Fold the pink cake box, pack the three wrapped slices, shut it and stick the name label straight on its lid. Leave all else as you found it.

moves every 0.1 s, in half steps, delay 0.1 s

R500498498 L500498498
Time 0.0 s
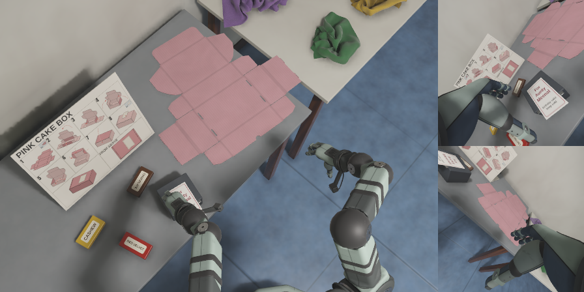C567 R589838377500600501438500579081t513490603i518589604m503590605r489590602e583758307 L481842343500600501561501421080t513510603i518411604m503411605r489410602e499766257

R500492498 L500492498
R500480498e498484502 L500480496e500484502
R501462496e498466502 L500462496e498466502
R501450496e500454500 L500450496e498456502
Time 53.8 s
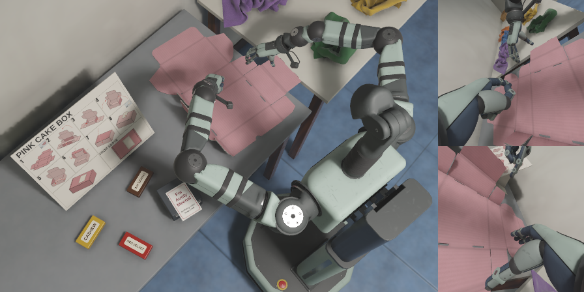C567 R550868489486599501401486508081t513489603i518589604m503589605r489590602e644803466 L508851447501600503475503403000t528435579i524408602m504466554r491469549e490788355

hold
Lt499508510i499501501m500501506r500500502
Lt496527522i497502502m500498525r500504513
Lt492557526i495503502m499478545r499487543
Lt488565517i495503502m499450545r498459552
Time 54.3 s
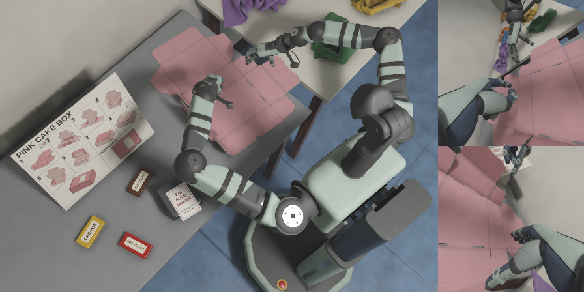C567 R550868489486599501401486508081t513489603i518589604m503589605r489590602e644803466 L508851447501600503475503403007t525457599i521409603m504466577r492473564e490788355

Lt488550505r498443539
Lt491530497m500467509r499450514
Lm500482499
Lm500490499r500488498
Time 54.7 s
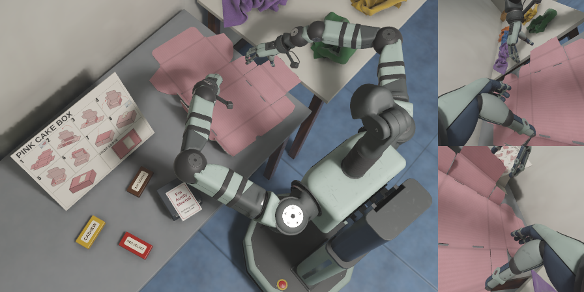C567 R550868489486599501401486508081t513489603i518589604m503589605r489590602e644803466 L508851447501600503475503403080t513508604i518411604m504417606r490414603e490788355

Rt501501500
Rt518511503i501506498m500504500r500501500
Rt543535496i502514493m500515497r499507497 Lt500501500
Rt550560481i504527482m501527491r498514494
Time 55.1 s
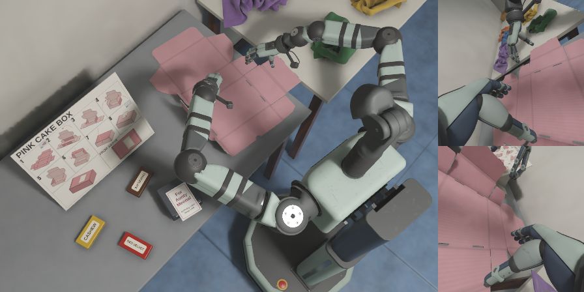C567 R550868489486599501401486508081t530499605i518593603m503594605r489592602e644803466 L508851447501600503475503403080t513510603i518411604m503411605r490410602e490788355

Rt530576464i504525481m501529487r497525485
Rt498568462m501524484r497520488
Rt484544473r498517487
Rt486520488m500508492
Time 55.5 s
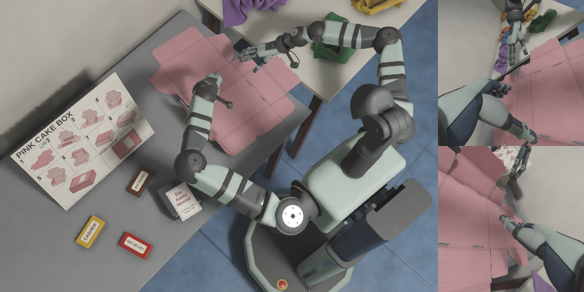C567 R550868489486599501401486508029t557579567i522616587m504625589r486616588e644803466 L508851447501600503475503403080t513511603i518411604m503411605r490410602e490788355

Rt494505499i501500500m500494505r499502498
Rt495495508i502491507m500452520r501474515
Rt488488514i502485511m500413500r504429510
Rt480483513i502483511m501417464r506415475
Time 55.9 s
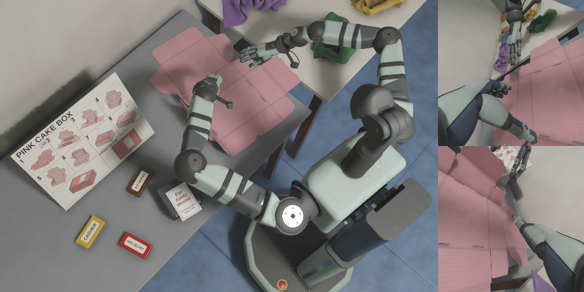C567 R550868489486599501401486508002t547580572i523607595m501583606r487593600e644803466 L508851447501600503475503403080t513511603i518411604m503411605r490410602e490788355

Rt481487508i501488506m504451449r505439451
Rt487493502m503487466r503476456
Rt495497500i500498500m499499489
Rt499498501m499500495r500500495
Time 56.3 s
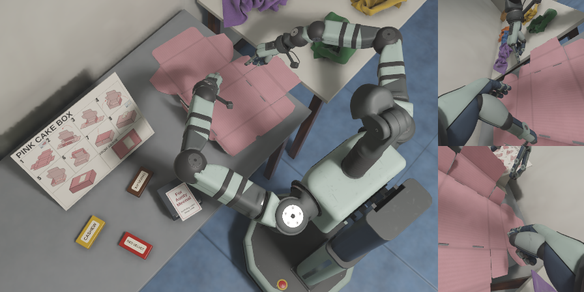C567 R550868489486599501401486508000t528568579i524592603m505533558r492531553e644803466 L508851447501600503475503403080t513511603i518411604m503411605r490410602e490788355

R505506505t500498501i500500499r500501496 L502510498
R523530539500504502500t500498500i500502499 L502550498
R542554575500506504500 L504592498
R552564596501506506500 L504606498
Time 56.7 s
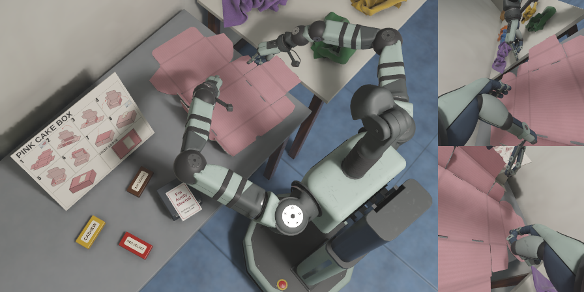C567 R554874497485599501402485510000t528566579i524589604m504534554r492532549e645806466 L508861447501600502475503403080t513511603i518411604m503411605r490410602e490793357

R550566592500506504500 L502600498e496562515
R538560564500506504500 L501594496
R522554533 L501588496
R510550513 L500582496
